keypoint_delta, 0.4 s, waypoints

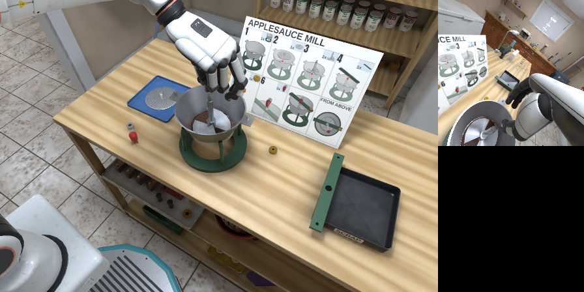R -13 468 544, 7 100 -2, 89 -7 -45, 40, tips 21 36 176, 33 97 178, 9 97 178, -14 57 93, -31 55 85. Base. Camera 729, -3 79 61, 100 3 0

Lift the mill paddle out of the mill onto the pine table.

R468507519501499498493501503t500500500l500500500 B500500500
